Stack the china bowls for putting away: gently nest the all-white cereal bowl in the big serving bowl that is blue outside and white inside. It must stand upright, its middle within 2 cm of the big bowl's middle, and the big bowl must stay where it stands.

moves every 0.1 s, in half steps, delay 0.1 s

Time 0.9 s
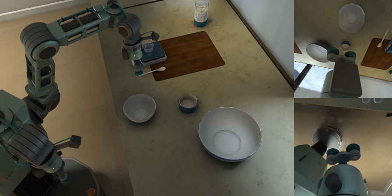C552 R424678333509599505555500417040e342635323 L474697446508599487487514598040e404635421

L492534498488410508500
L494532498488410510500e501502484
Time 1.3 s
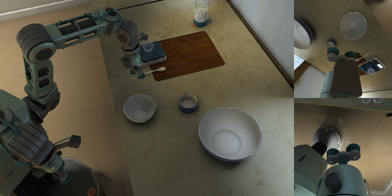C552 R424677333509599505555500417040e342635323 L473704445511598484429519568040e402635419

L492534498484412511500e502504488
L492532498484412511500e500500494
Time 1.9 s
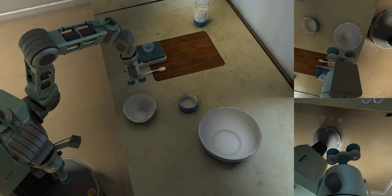C552 R424678333509599505555500417040e342635324 L471715445517597480404512475040e404636416

L492532498480412515500e514506494
L492534500480412515500e514506494
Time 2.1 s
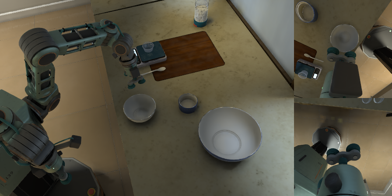C552 R424677333509599505555500417040e342635324 L470718445518596479416504446040e404636416

L494534498479412517500e508502504
L494534498477414517500
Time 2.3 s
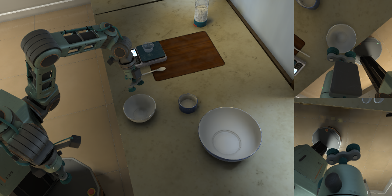C552 R424678333509599505555500417040e342635323 L469722445520596478438495422040e406637415

L492532500477414517500
L492532500477414517500e512506502
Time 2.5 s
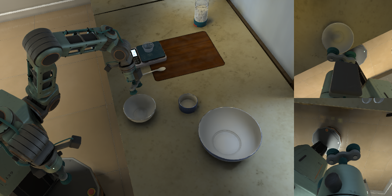C552 R424678333509599505555500417040e342635323 L469725445521595476466484407040e406637417

L492532498477414519500e522512491
L494534498477414519500e520508499
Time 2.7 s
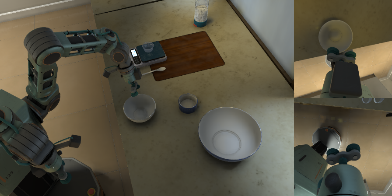C552 R424677333509599505555499417040e342635323 L468729445523594475498475403040e407637417

L494532498477420519500e512502512
L494528500477428517500e509500516
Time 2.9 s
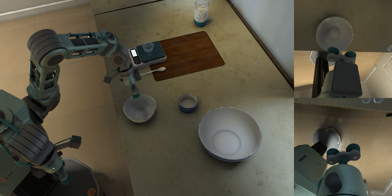C552 R424678333509599506555500417040e342635324 L467732445524594474529468410040e409638417

L494522500480442513500
L496514500486458508500
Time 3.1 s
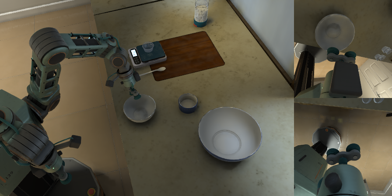C552 R424678333509599505555500417040e342635323 L467735445526593473552463423040e411638419

L498508498492476506500
hold
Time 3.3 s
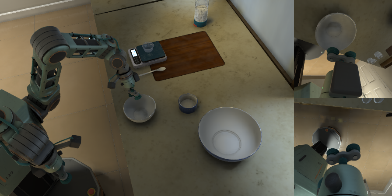C552 R424678333509599505555500417040e342635323 L466737445527592472563462432040e411638420

L500500500
hold
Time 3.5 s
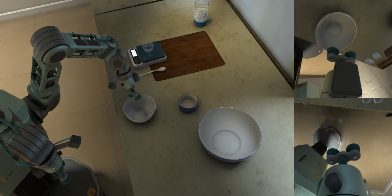C552 R424678333509599505555500417040e342635323 L466737445526592472564462434040e411638420

hold
L502502498498500496500
L504506496494500492500
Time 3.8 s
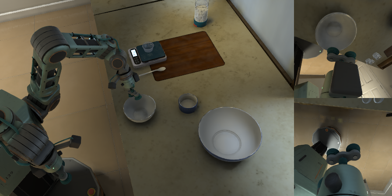C552 R424678333509599505555500417040e342635323 L466737445527592472564461434040e411638420

L508512494486500486500e517504527
L512520492479500481460e533512537
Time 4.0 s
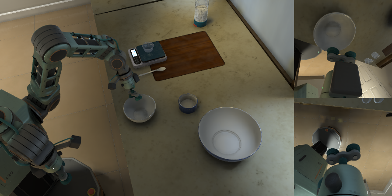C552 R424678333509599505555500417040e342635323 L467738444530590469563457435040e411638422

L516524489475500477500e540516553
L518524487473500475500e544520565
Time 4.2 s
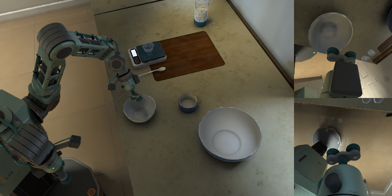C552 R424677333509599505555500417040e342635323 L468740443537585462559447439040e415639425

L516524487471500473500e542526577
L516524487471500473500e539530591
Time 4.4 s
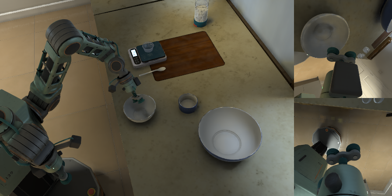C552 R424678333509599505555500417040e342635323 L470743442544577454554436445000e419641432

L516524487473500473500
L516524487473500473500
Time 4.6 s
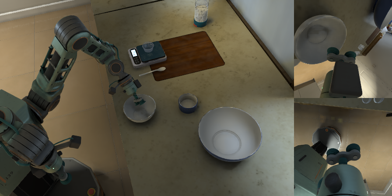C552 R424678333509599505555500417040e342635323 L472746440551567447547426452000e424645441

L518526485471500473500
L521526483471500473500
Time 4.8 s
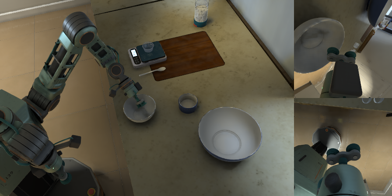C552 R424678333509599505555500417040e342635323 L473748439557557441539418459000e427649452

L525524479475500477500
L527524475481500481500
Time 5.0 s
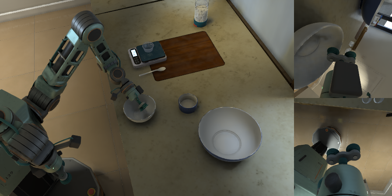C552 R424678333509599505555500417040e342635323 L476751437562545435531411468000e431656463

L525520473488500486500
L519512477
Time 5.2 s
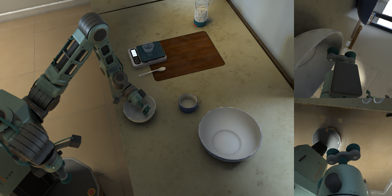C552 R424678333509599505555500417040e342635323 L479754434564537433526407473000e434663471

L513508482498500498500
L512506486
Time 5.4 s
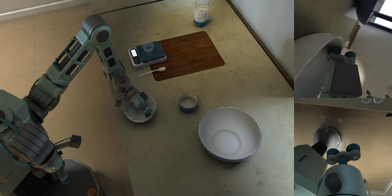C552 R424678333509599505555500417040e342635323 L481755432565535432524406475000e436667473

L508504492
L504502496
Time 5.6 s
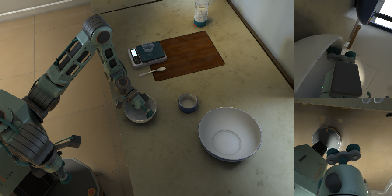C552 R424677333509599505555499417040e342635323 L482756431565535433524406475000e437668472

hold
L500498500496500496500
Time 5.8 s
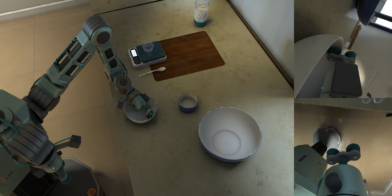C552 R424678333509599505555500417040e342635323 L482756430565536433525407474000e437667471

L500498500
hold
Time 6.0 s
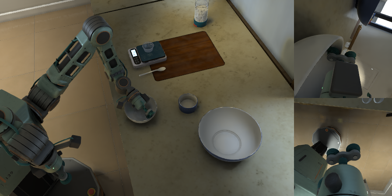C552 R424678333509599505555500417040e342635323 L482756431565536433525407474000e437667471

L502492498
L502480498
